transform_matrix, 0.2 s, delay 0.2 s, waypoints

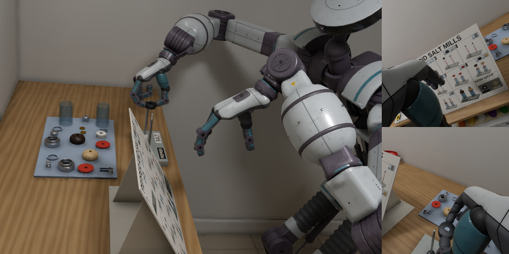R 657 -204 179, -2 37 -93, 100 6 0, 17, tips 25 32 133, 26 83 135, 9 56 79. L 563 211 252, 0 0 -100, -100 0 0, 119, tips 22 14 152, 30 -130 154, 6 -130 154. Base. Camera 1065 1231 809, -33 -85 -42, -94 30 13
right matrix: -0.055 0.998 -0.021 0.657 0.928 0.059 0.369 -0.204 0.370 0.000 -0.929 0.179; gripper: 0.017; thumb: 0.025 0.032 0.133; index: 0.026 0.083 0.135; middle: 0.009 0.056 0.079
left matrix: 0.000 -1.000 0.000 0.563 -1.000 0.000 0.000 0.211 0.000 0.000 -1.000 0.252; gripper: 0.119; thumb: 0.022 0.014 0.152; index: 0.030 -0.130 0.154; middle: 0.006 -0.130 0.154
base: 0.000 0.000 0.000

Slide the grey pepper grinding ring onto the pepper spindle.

right matrix: -0.068 0.997 -0.023 0.657 0.926 0.072 0.370 -0.191 0.371 0.004 -0.929 0.178; gripper: 0.002; thumb: 0.025 0.036 0.131; index: 0.027 0.077 0.134
left matrix: 0.000 -1.000 -0.001 0.563 -1.000 0.000 0.000 0.211 0.000 0.001 -1.000 0.252
base: 0.001 0.000 0.000
